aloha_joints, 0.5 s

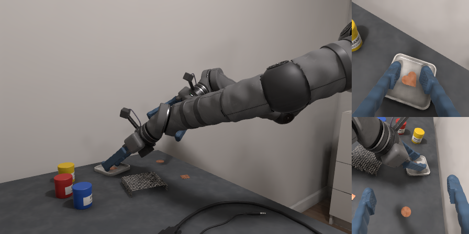R joints 35 8 -28 91 56 -76 162, 689 4 132, 60 55 -59, 80 -47 38, 124. L joints 66 15 -88 49 45 -34 -122, 832 103 26, 76 -18 -63, -23 -97 0, 34. Camera 472 874 332, 20 -96 -19, -98 -20 1
[1.158, 0.266, -1.531, 0.862, 0.789, -0.592, -2.130, 0.27, 0.605, 0.148, -0.481, 1.584, 0.979, -1.324, 2.833, 1.00]

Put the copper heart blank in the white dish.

[1.181, 0.327, -1.517, 0.979, 0.801, -0.667, -2.092, 0.28, 0.604, 0.147, -0.481, 1.585, 0.979, -1.324, 2.833, 1.00]
